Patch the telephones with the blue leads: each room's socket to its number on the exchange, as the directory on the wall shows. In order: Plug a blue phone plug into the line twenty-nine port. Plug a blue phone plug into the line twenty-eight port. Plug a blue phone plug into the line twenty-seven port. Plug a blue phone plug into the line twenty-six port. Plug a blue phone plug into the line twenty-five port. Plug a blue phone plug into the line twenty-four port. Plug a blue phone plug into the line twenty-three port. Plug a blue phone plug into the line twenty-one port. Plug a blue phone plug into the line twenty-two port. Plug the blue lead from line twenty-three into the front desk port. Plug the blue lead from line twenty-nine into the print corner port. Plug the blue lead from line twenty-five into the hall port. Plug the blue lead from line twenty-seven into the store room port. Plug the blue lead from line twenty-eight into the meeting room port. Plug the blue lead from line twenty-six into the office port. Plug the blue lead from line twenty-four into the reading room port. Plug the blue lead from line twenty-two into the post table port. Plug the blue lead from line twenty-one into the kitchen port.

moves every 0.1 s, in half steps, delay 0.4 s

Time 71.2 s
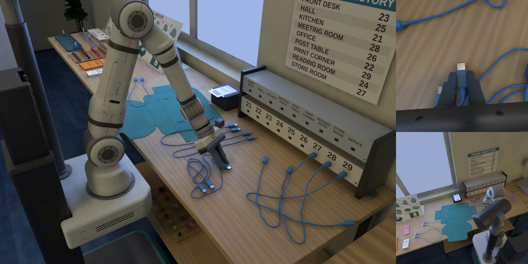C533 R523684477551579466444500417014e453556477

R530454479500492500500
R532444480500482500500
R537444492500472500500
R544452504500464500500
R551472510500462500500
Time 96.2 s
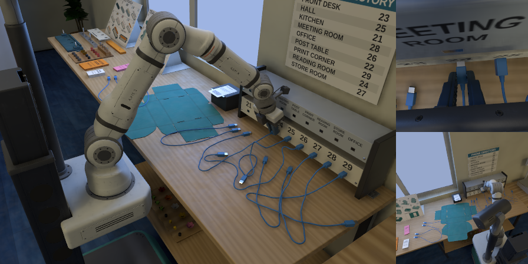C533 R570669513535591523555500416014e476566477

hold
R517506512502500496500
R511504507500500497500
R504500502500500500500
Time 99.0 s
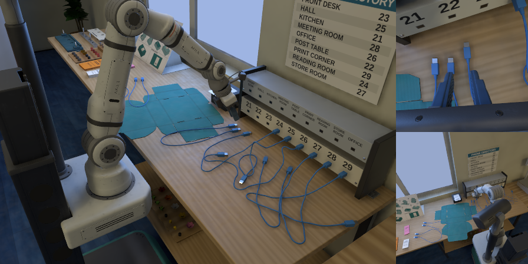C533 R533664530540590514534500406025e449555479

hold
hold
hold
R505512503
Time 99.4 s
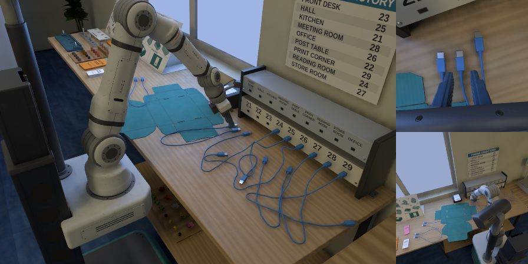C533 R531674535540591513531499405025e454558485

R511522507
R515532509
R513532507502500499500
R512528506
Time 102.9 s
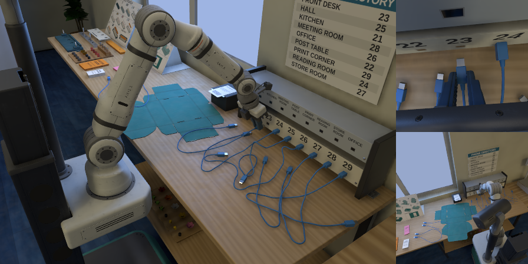C533 R557670523535591523555500416014e468562480

R521498511
R516498510
R513500510
R516500510502500499500
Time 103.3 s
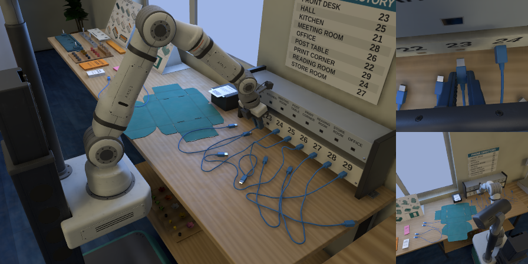C533 R558670523535591523555500416014e468563480

R517502512503500498500
R520504512
R521504514502500496500
R521506514503500495500
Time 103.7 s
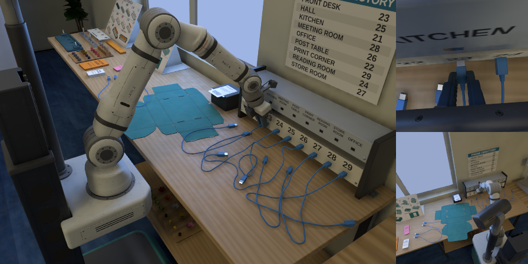C533 R562670525535591523554500416014e471564482

R524506514
hold
R519504511
R511502507500498497500
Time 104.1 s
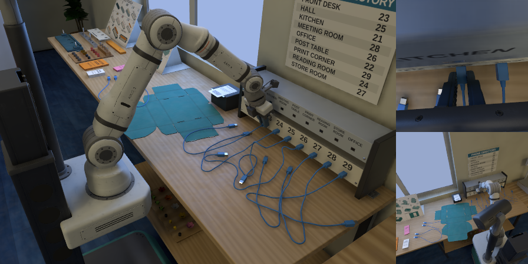C533 R564670526535591523554501416014e473566483

R505500503499498498500
R500498500500500500500
R499498498500500500500
hold
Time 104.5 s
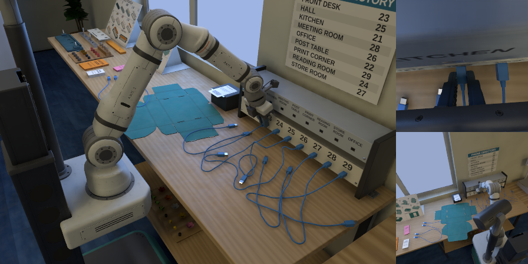C533 R564670526535591523554501416013e473566483

hold
R499498498500500500511
hold
hold
hold
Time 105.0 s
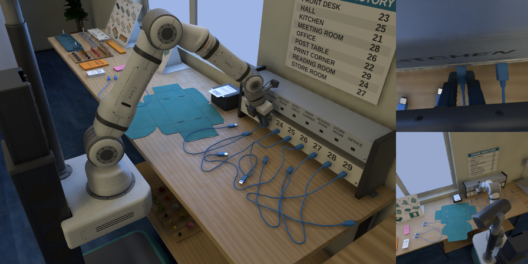C533 R564670526535591523554500416013e472565482

R493490501
R481472502
R461466515500496500500
R441476541500492500500
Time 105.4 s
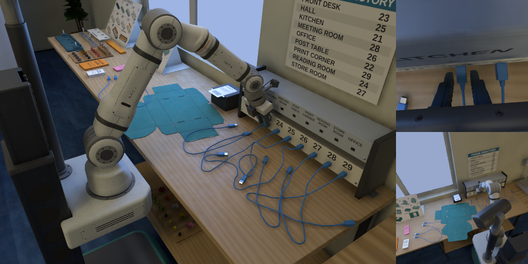C533 R564669526535591523554500416024e472565482

R427490562500490500500
R423496571500488500500
R422500572500486500500
R422502572500484500500
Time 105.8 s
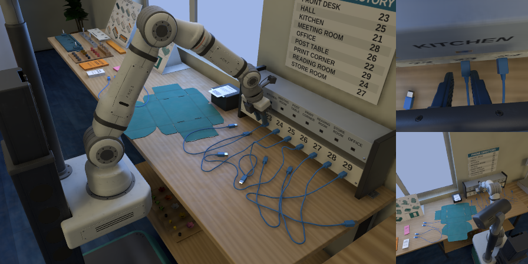C533 R560665527535591523555500417024e468563481

R423502573501482502500
R423502573501482502500
R423502573500480500500
R422502572500480500500
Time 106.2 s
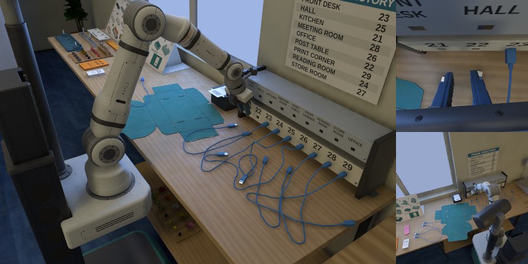C533 R546664539533591526561500421024e459560485

R422502572501480502500
R423502573501478502500
R423502573500478500500
R423502573500478500500
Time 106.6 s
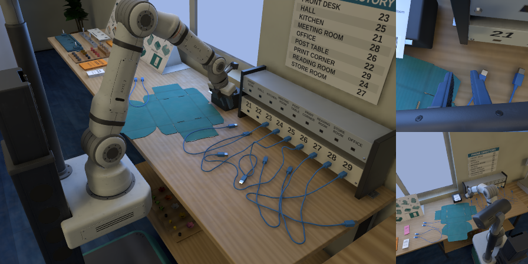C533 R527664557529591530572500431024e453559488

R423502573501476502500
R424502572501476502500
R424502572500476500500
R423502573500476500500
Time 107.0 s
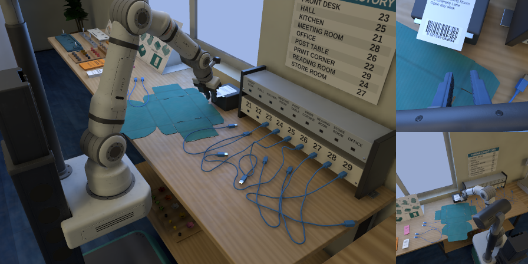C533 R511665572524591534582500442024e449559493

R423502573501476502500
R423502573501476502500
R422502572500476500500
R422502572500476500500
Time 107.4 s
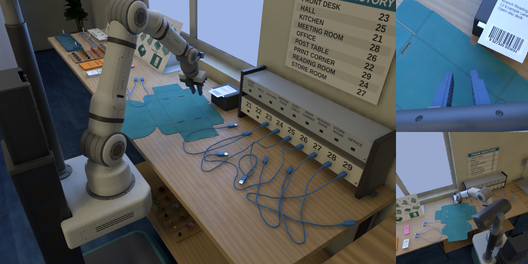C533 R494665588518591538590500457024e445560500

R423502573503478500500
R423502573501478502500
R423502573500478500500
R423502573500480500500
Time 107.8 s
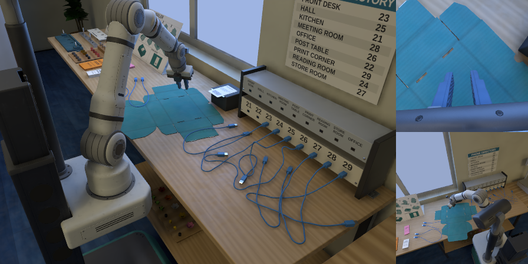C533 R478666604511591540597500474024e442563508

R423502573501480502500
R423502573501480502500
R424502572503482500500
R423502571502484499500
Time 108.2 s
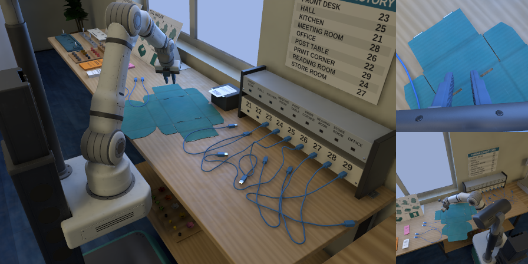C533 R461666619504591541599500490024e438568517

R423502573500484500500
R423504573501484502500
R427508572501488502500
R430516570501490502500
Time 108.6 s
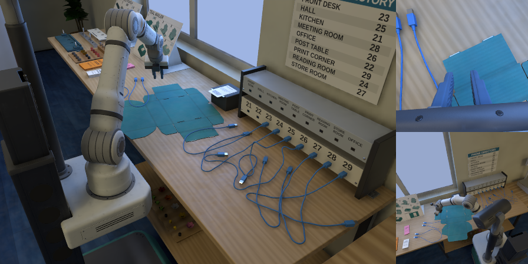C533 R445667635498591542600500504024e433575527

R446528560500492500500
R469538542
R487530523
R497514510
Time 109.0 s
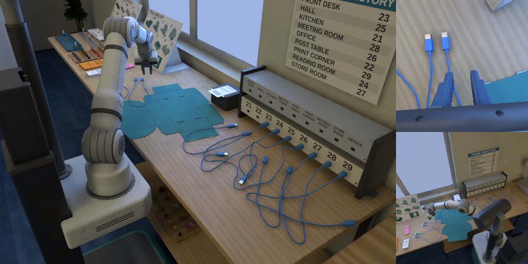C533 R431668648494591542599500514024e428586538

R500502503
hold
hold
R500510503503502500500
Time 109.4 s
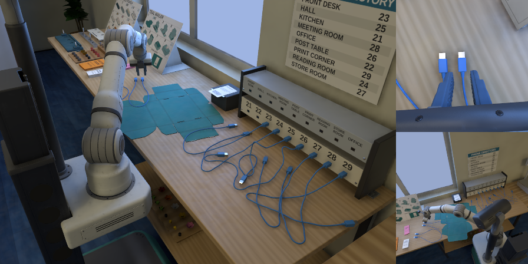C533 R421674660492591541598500518024e424597546

R501522507503504500500
R499532511503504500500
R498532514
R499526511500502500500
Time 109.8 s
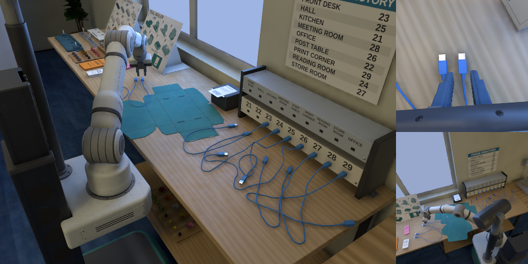C533 R421675660492591541598500518024e424597547

R499520508500502500500
R498512504
hold
hold
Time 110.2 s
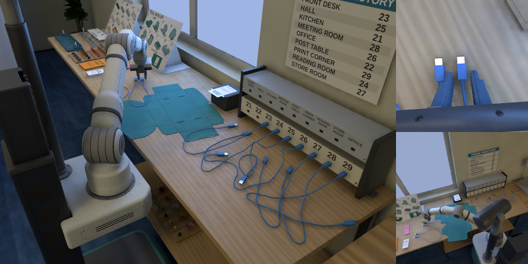C533 R421681663493590543599500516024e424600549

R500500500500500500475
hold
hold
hold
hold
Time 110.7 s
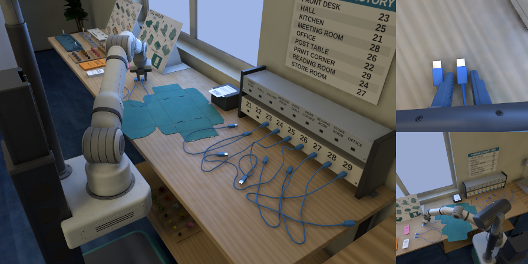C533 R420683664493590543599500515024e424603550

hold
R502496499
R502478493
R503456488500502500500
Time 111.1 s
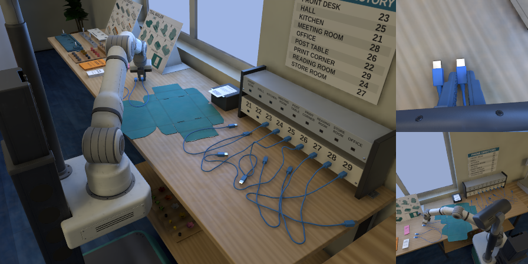C533 R420683664493590543599500515014e424603550

R505432483500506500500
R513426477500510500500
R530444451500514500500
R548472422500518500500
R556490406500520500500
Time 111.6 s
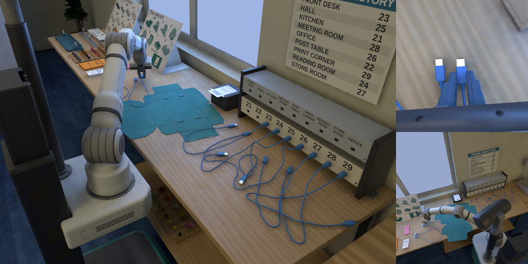C533 R421677662494590543599500514014e424600548

R554498404497520500500
R555502406497522500500
R556502406499524498500
R556502406499524498500
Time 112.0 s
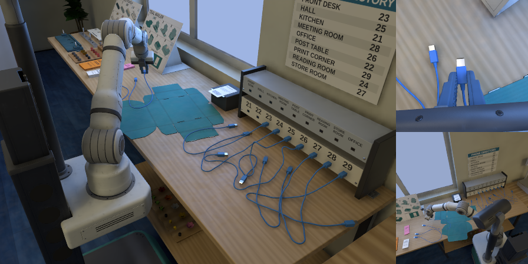C533 R428668650499590544600500503014e426586539

R556500406498526501500
R556502406498526501500
R555502406499526498500
R556502406499526498500
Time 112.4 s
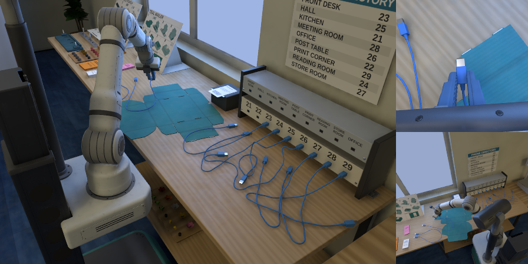C533 R440668630506590544599500486014e429573525

R555502406497528500500
R557500404498528501500
R556500406500526500500
R555502406499524498500
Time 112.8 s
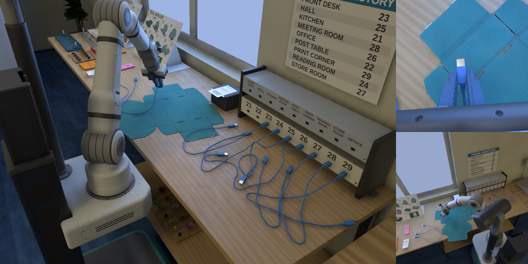C533 R452669610514590541595500468014e431564512

R556502406497524500500
R555502406497524500500
R556500406500522500500
R557502407500520500500
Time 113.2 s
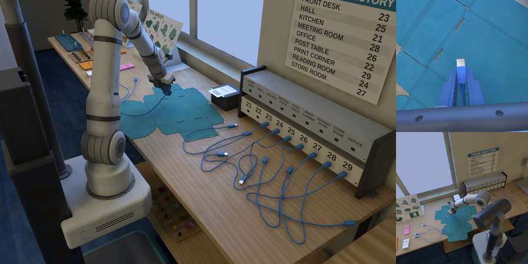C533 R464669589521590538587501450014e433558499

R560502407499518498500
R562502411499516498500
R566500412499514498500
R571500416498516501500
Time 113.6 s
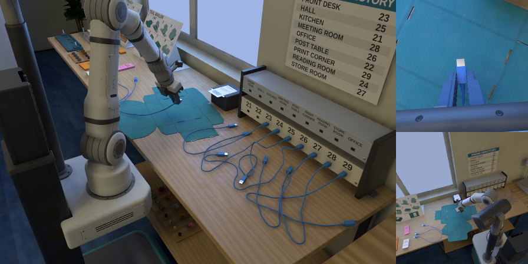C533 R476669569527590534577501436014e434554488

R575502421498518501500
R582502430499522498500
R590502440499522498500
R599502461499518498500
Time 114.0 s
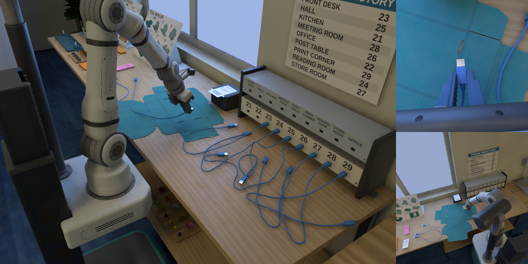C533 R489670550531590530569500428014e434552479

R607502484500512500500
R606500516
R601500541
R589500552499500498500
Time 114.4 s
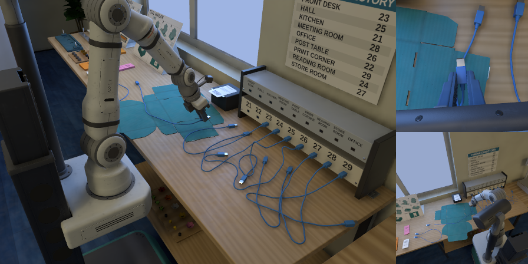C533 R507671536534591525558501418014e438552476

R580498549
R564496539
R547496527
R524496514
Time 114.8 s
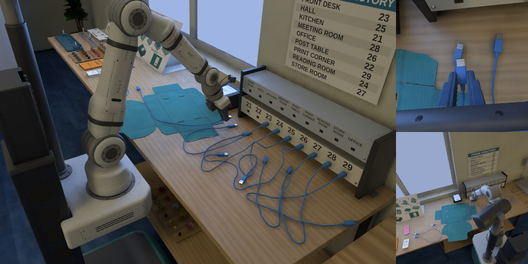C533 R528671540535591523555501416014e451556483

hold
R500498500
hold
R503500500
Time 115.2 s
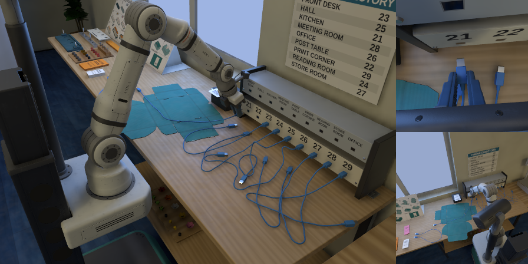C533 R540670548535591523555500416014e460561489

R511500504
R520500510502500499500
R521500511
R517498512
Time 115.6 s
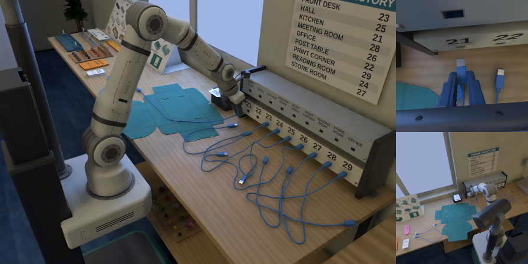C533 R541670548535591523555500416014e461562490

R515500509
R515502509502500499500
R517504512
R520504512500500497500
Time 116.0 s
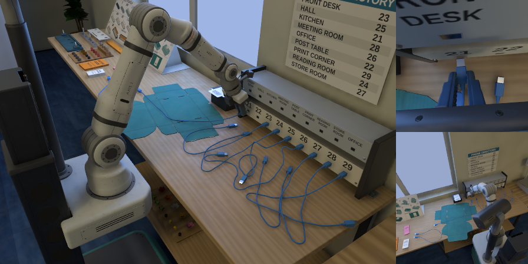C533 R545670550536590524555500416014e463563491

R521506514502500496500
R521508514
R522508516503500495500
hold
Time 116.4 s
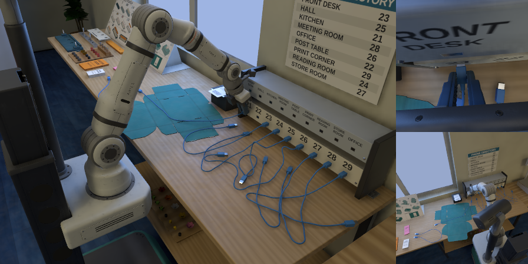C533 R547670551536590524555501416014e465564492

R517506512502500496500
R511504507502500499500
R504502502502500499500
R499500498500500500500
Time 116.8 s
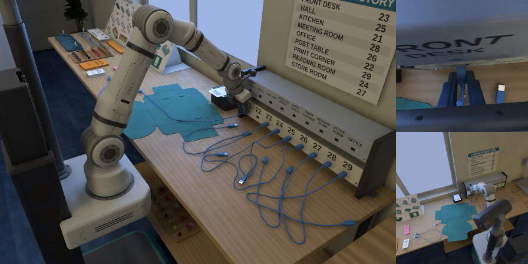C533 R547670552536590524554500416014e466565493

R499500498498500501500
hold
hold
R499500498
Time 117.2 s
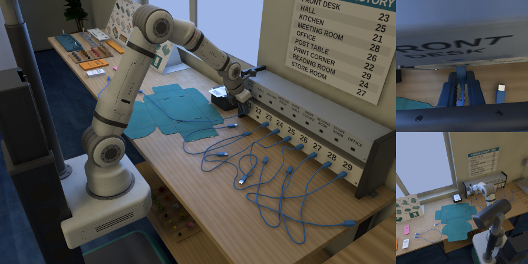C533 R547670552536590524554501416013e465565492

hold
R499500498500500500511
hold
hold
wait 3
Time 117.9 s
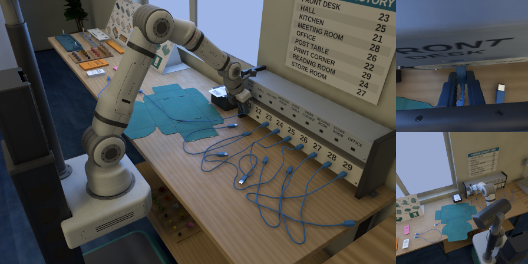C533 R547670552536590524554500416013e465564492

R492488499
R479472499
R457464511500496500500
R435474531500492500500
R419488549500490500500
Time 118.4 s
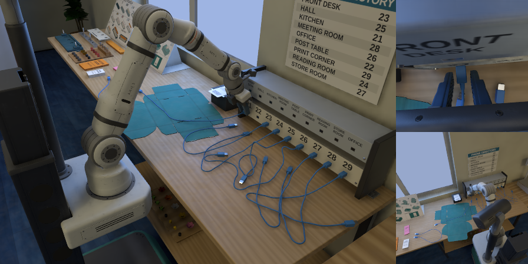C533 R547670551536590524554500416024e465564492

R412496559500488500500
R411502562500484503500
R411502562500482503500
R411502562500482500500
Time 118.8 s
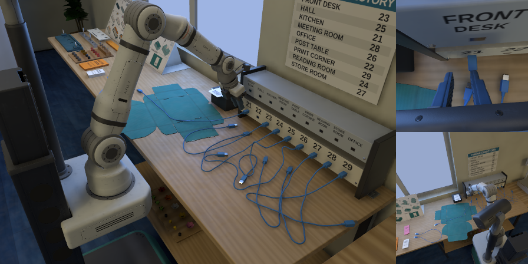C533 R539664554535590525557500418024e458561490

R411502562500480500500
R411504562500478500500
R413504561501478502500
R410502560501478502500
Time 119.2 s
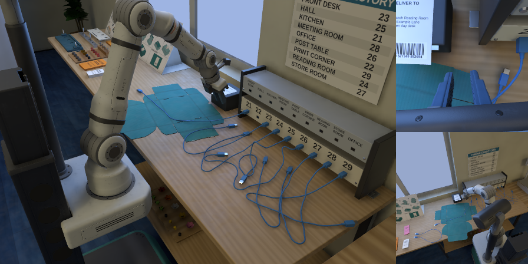C533 R522664565532591527564500423024e451559493

R411502562501478502500
R411504562500476500500
R413504561500474500500
R413502561500474500500
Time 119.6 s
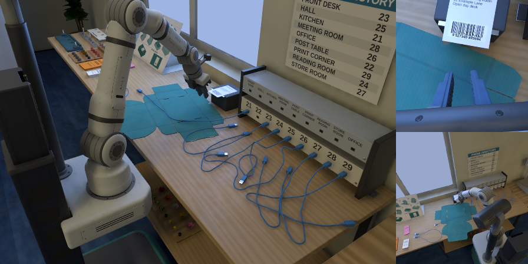C533 R504665578529590532574500433024e445559496

R411500562501476502500
R411502562501476502500
R411502562500474500500
R411504562500474500500
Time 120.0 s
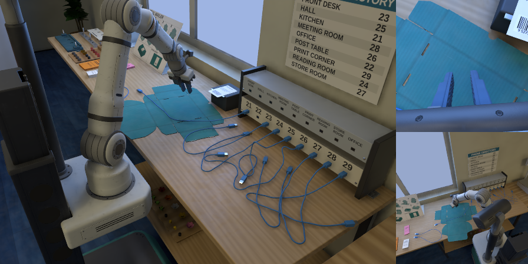C533 R482665593522590537586500449024e440560501

R411504562501474502500
R413502561501474502500
R413502561500474500500
R411502562500476500500
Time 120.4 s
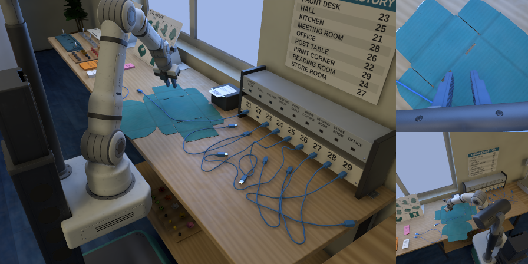C533 R464666606515590540594500465024e435562508

R411502562501476502500
R411502562501476502500
R411504562500478500500
R413504564500478500500
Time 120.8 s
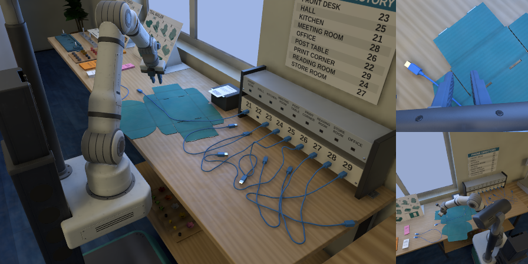C533 R445666619507591542599500484024e430566516

R413502561500478500500
R413502561501480502500
R411504562501482502500
R411504562500482500500
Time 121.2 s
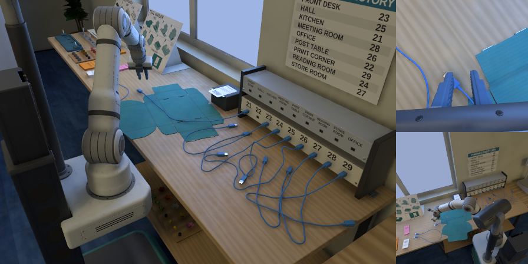C533 R428667631501591542600500499024e424573525

R411502562500484500500
R414506562501486502500
R420514560501488502500
R435524553501492502500
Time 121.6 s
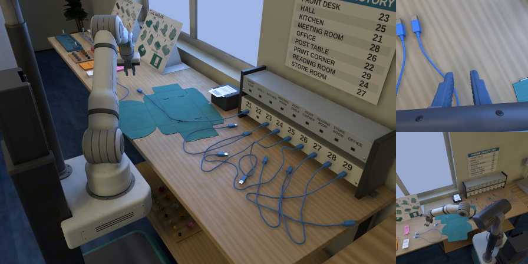C533 R407668646494591542599500515024e418582535

R460534539
R481530525
hold
R500502503502498499500
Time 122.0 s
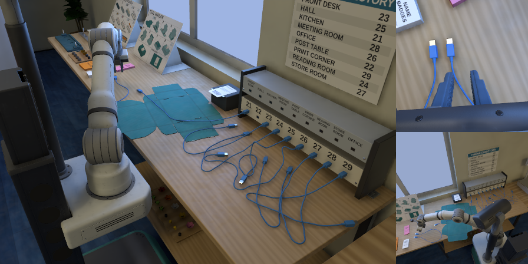C533 R389669659489591540597500526024e410597546

R502498499
R502500499500500500500
R501504502
R499514506500502500500
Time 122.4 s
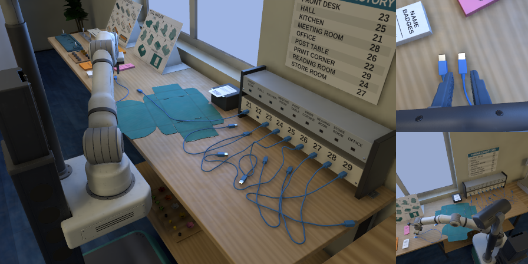C533 R383675665488591540596501527024e407608551

R497526510500502500500
R496532511500502500500
R497532510
R497524510
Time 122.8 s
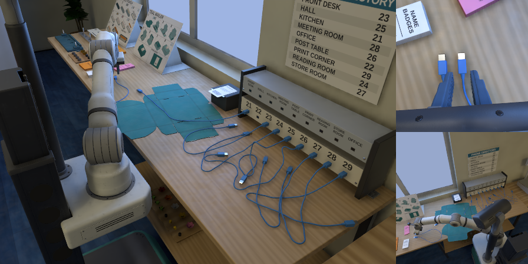C533 R384675665488591541596500527024e407608551

R499514506
R500506503
hold
hold
